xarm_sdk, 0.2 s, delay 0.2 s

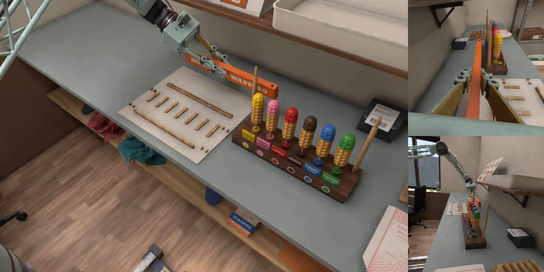R 987 16 952, 13 -86 -49, -98 -2 -22, 21. Camera 252 -576 1622, 48 47 -74, 65 -76 -7
arm.set_servo_cartesian([986.7, 16.0, 951.7, -156.1, -57.7, -109.4])
arm.set_gripper_position(101)

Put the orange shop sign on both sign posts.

arm.set_servo_cartesian([974.3, -48.0, 1026.7, -161.8, -58.8, -105.4])
arm.set_gripper_position(6)
